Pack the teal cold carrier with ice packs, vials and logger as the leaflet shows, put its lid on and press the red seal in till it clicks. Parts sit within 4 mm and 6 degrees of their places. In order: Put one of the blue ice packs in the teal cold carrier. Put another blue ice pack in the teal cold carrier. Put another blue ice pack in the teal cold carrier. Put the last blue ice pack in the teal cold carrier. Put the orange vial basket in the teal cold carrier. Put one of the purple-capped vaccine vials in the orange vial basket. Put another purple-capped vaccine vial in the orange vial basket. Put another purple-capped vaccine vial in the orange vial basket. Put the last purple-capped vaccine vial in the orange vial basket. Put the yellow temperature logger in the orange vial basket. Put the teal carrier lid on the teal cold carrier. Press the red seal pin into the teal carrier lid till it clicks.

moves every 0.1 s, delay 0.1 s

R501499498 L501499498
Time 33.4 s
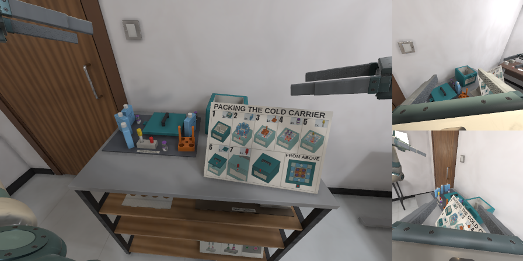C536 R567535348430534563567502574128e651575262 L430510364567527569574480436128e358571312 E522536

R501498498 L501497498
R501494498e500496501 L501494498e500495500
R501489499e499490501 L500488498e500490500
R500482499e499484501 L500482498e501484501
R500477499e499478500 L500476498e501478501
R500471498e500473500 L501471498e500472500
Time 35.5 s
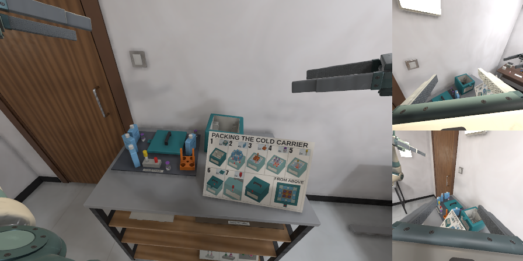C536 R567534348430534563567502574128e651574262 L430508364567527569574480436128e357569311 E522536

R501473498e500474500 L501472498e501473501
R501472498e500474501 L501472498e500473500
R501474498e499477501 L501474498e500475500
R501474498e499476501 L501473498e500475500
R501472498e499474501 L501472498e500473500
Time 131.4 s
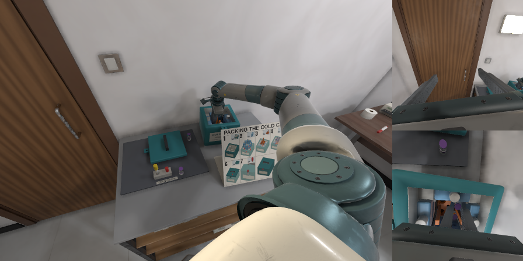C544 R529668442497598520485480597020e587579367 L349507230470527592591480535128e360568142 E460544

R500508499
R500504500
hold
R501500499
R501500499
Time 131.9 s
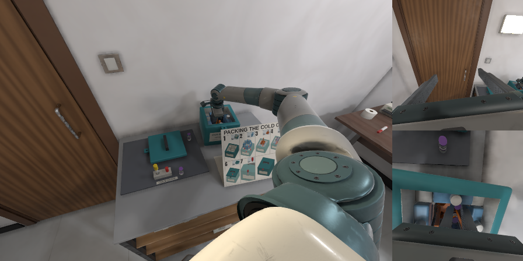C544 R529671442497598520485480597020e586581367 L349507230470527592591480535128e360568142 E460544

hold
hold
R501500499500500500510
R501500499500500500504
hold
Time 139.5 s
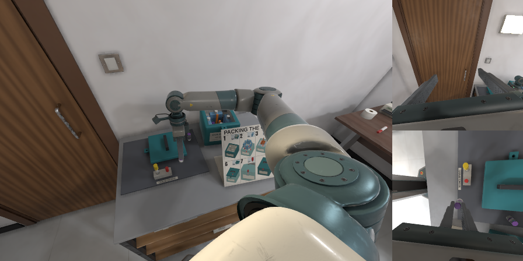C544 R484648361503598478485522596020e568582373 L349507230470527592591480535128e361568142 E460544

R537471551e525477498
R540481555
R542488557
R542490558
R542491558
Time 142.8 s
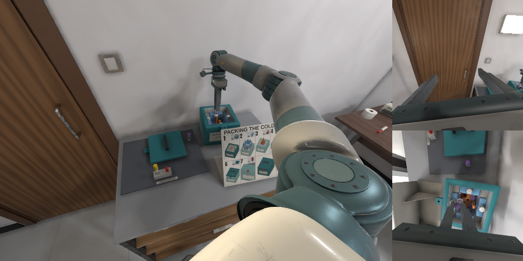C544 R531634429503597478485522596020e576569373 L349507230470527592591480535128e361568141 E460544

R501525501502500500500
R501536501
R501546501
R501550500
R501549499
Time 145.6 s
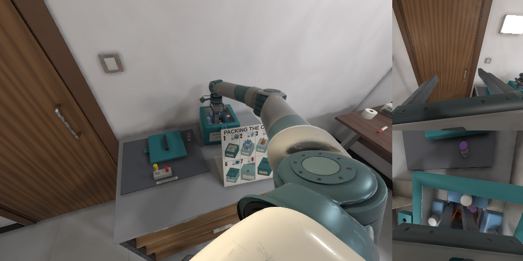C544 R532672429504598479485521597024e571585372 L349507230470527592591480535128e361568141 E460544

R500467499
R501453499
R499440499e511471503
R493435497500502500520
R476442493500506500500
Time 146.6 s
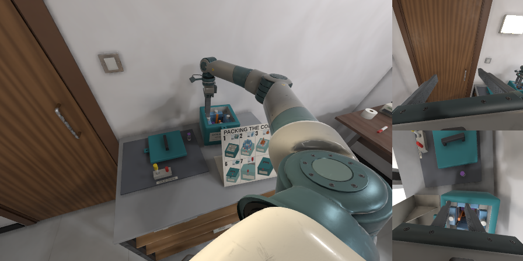C544 R514640426501598479499521598044e569572375 L349507230470527592591480535128e361568141 E460544

R442522485499514501500
R455541488499511501500
R472555492499507500500
R484558496
R494550498500502501500
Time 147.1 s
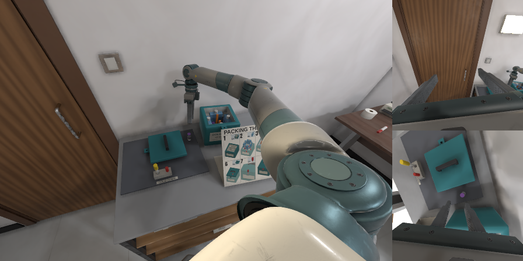C544 R492650420497597478518522596044e556578376 L349507230470527592591480535128e361568141 E460544

R499538499
R500524499
R501514499
hold
hold
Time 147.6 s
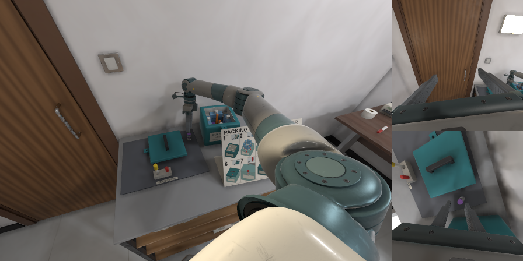C544 R490665420495597478519523595044e552585374 L349507230470527592591480535128e361568141 E460544

hold
hold
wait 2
R501504500
R501509500
R500517499
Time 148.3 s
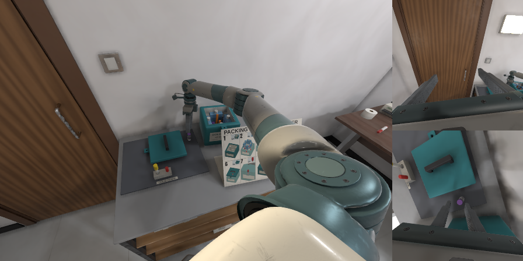C544 R490667420495597478519523596044e552586374 L349507230470527592591480535128e361568141 E460544

R500522499
R500522499
R501518499
R501512499
R501507500
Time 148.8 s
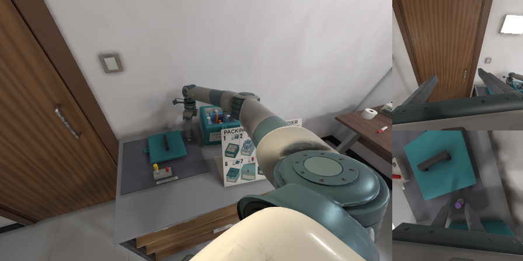C544 R490675420496597478519523595044e549589373 L349507230470527592591480535128e361568141 E460544

hold
hold
hold
R501499499500500500473
hold
hold
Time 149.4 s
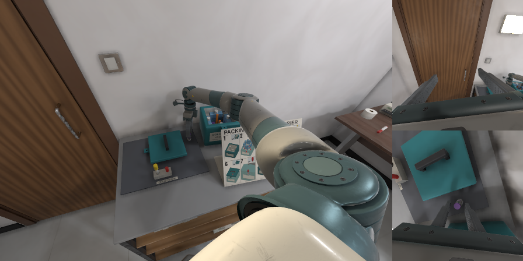C544 R490676420495597478519523596042e548590373 L349507230470527592591480535128e361568141 E460544

hold
hold
R501499499500500500496
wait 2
R501493500
R501485500
R501470500
R501456499
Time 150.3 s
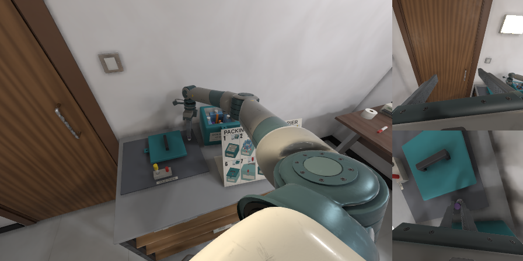C544 R490675420496597478519523596020e549589373 L349507230470527592591480535128e361568141 E460544

R501443499
R501434499
R504430499
R508430500500498500500
R519434503500496500500
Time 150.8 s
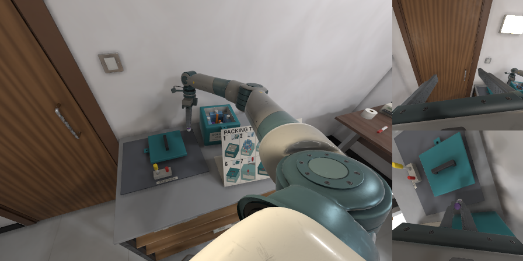C544 R490653420495598478519522596020e554580376 L349507230470527592591480535128e361568141 E460544

R532440505500494500500
R547453509499492500500
R559467511499490500500
R566482513499488500500
R570492513500487499500
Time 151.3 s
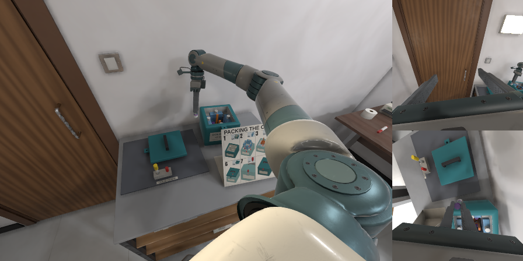C544 R503631423497598478511522597020e564569376 L349507230470527592591480535128e361568141 E460544

R571497514500486499500
R571500514500487499500
R567502513500488500500
R560505511500489500500
R545509508500491500500
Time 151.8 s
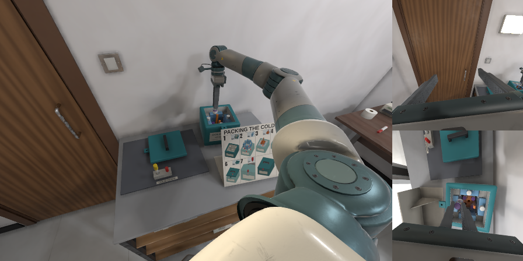C544 R531629429501597478493522597020e577567373 L349507230470527592591480535128e361568141 E460544

R528512505
R514512502
R505509500
R502505499
hold
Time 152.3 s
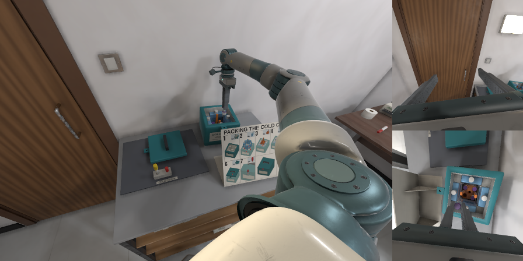C544 R543634431503597478485523596020e581567372 L349507230470527592591480535128e360568141 E460544

hold
hold
hold
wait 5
R501504500
R501511500501500500500
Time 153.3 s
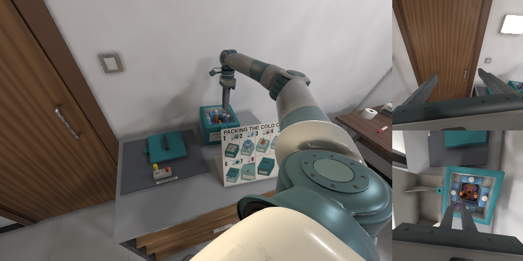C544 R543634431503597478485522596020e582568372 L349507230470527592591480535128e360568141 E460544

R500525500
R500536500
R500546500
R500550500
R500550499
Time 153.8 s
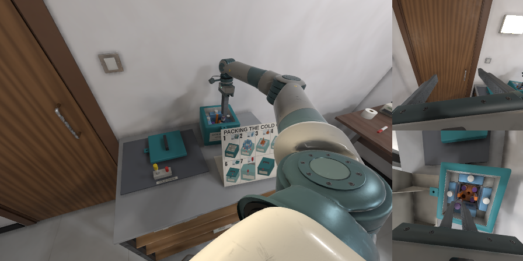C544 R542647432503598478485522596020e580572372 L349507230470527592591480535128e360568141 E460544

R501546498
R501538498
R501530498
R501522498501500499500
R501518498
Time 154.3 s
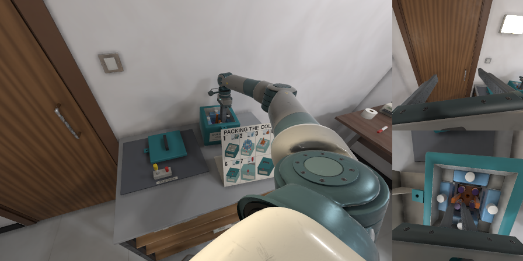C544 R543664432503598478485522596020e577579371 L349507230470527592591480535128e361568141 E460544

R500516499
R501515499
R501513499
R501509499
hold
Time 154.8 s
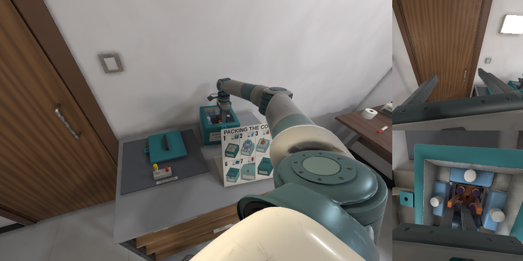C544 R543670431504598479485522597020e575582371 L349507230470527592591480535128e361568141 E460544

hold
hold
R500500499500500500510
R500500499500500501504
hold
R501499499
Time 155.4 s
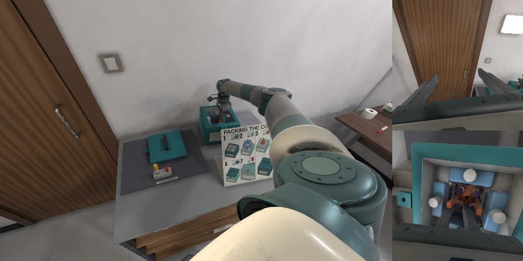C544 R543671432504598479485522597024e574583371 L349507230470527592591480535128e361568141 E460544

hold
hold
hold
R500493499
R500485499
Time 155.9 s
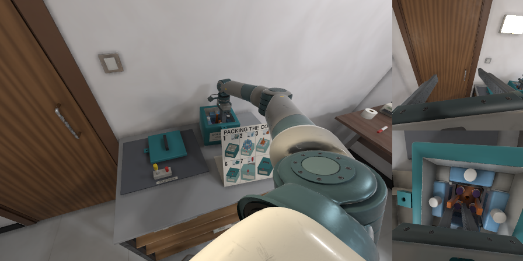C544 R543671431503598479485522597024e575583371 L349507230470527592591480535128e361568141 E460544

R500470499
R501455499
R500442498
R498435497500500500522
R490436489501502499500
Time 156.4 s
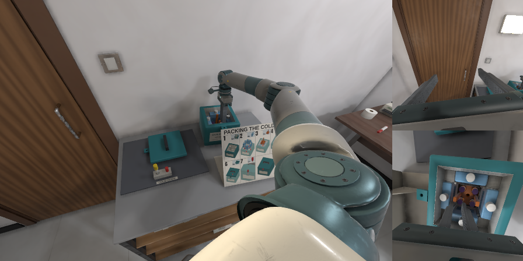C544 R543656431503598479485521597025e579578371 L349507230470527592591480535128e360568141 E460544

R479443481501505499500
R466461469502509498500e511485498
R456479461503511498500e507493498
R450495455503512498500e504499498
R447502453503513499500
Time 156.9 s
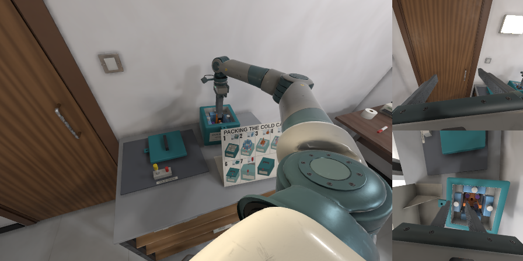C544 R531639422504598483495518598046e585570370 L349507230470527592591480535128e360568142 E460544

R446506453503513499500
R446507453503514500500
R446507453503514500500
R446507452503514500500
R446507453503513500500
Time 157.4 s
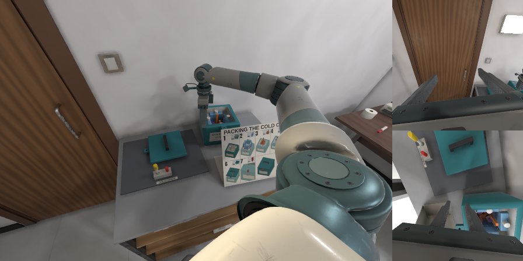C544 R509641403503599487514512598046e583572371 L349507230470527592591480535128e361568141 E460544

R446507453503513500500
R447507453503513500500
R447507453503513500500
R447506453503513500500e458513507
R447506453504513500500e453511507
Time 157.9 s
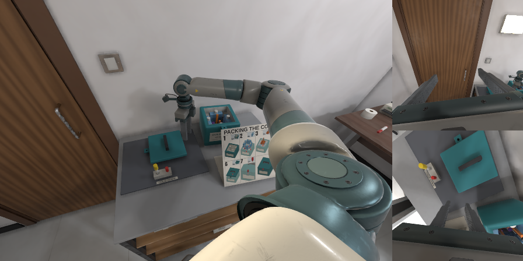C544 R487644385502600492532507595046e572577373 L349507230470527592591480535128e361568141 E460544

R447506453504514500500
R446506453504514500500
R447506454503514501500
R448507455503513501500
R452511458503512501500
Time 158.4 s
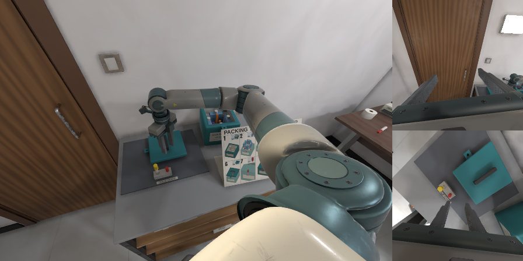C544 R465647366501600497550502587046e552583375 L349507230470527592591480535128e361568142 E460544

R458515463503510501500
R472519475502507501500
R486520486
R496517495
R501512499
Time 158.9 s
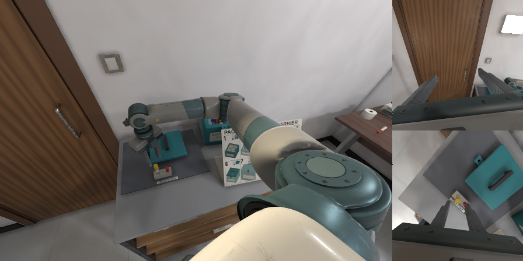C544 R452654355501600500559499581046e535589373 L349507230470527592591480535128e361568142 E460544

hold
R501502500500500500500
hold
hold
hold
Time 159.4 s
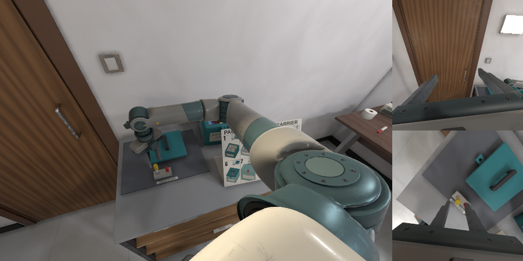C544 R452656354501600500559500581046e535591373 L349507230470527592591480535128e361568142 E460544

hold
hold
hold
R502499501
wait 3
R502504500
R502509500
R501518501
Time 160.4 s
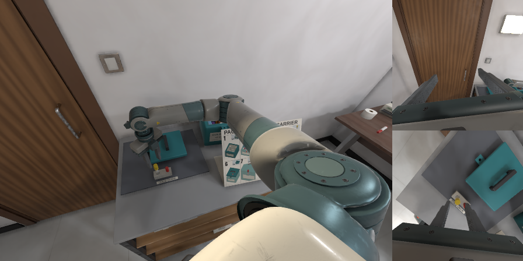C544 R452657355500600500559500581046e535591373 L349507230470527592591480535128e361568142 E460544

R501524501
R501524501
R501520500
R501513500
R501508500
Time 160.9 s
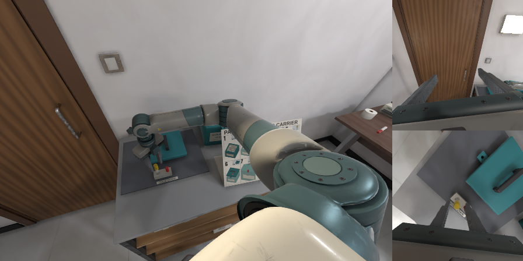C544 R452666355501600500559499581046e535595371 L349507230470527592591480535128e361568142 E460544

R501504500
hold
hold
R501500500500500501460
R501499500500500500460
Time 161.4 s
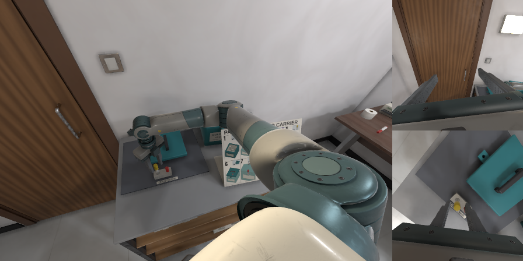C544 R452667355501600500559500581045e535596371 L349507230470527592591480535128e361568142 E460544

R502499500500500500469
hold
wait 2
R501493500
R501485500
R502469501
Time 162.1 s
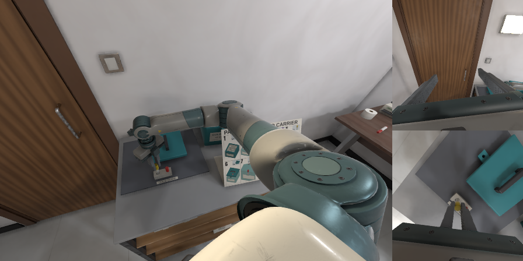C544 R452667355501600500559500581018e536596371 L349507230470527592591480535128e361568142 E460544

R504456502500501500500
R512446509500503500500
R521444519500506500500
R534452531500509500500
R543463539499511500500
